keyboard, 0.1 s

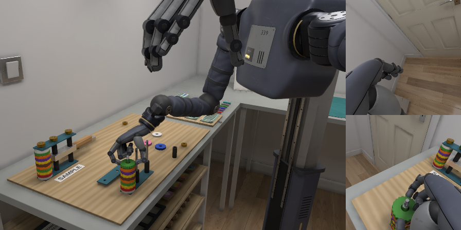R -120 472 799, 4 88 -47, -100 0 -9, 26, tips 16 19 106, 16 76 107, 6 45 63, -10 43 56, -22 42 51. L 33 61 379, 0 100 0, 96 0 29, 96, tips 15 12 123, 21 -106 124, 4 -106 125, -13 -107 122, -28 -104 102. Camera 1423, 1 35 94, 100 -4 0

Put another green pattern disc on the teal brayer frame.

R> thumb -1 -2 0 index 0 2 0
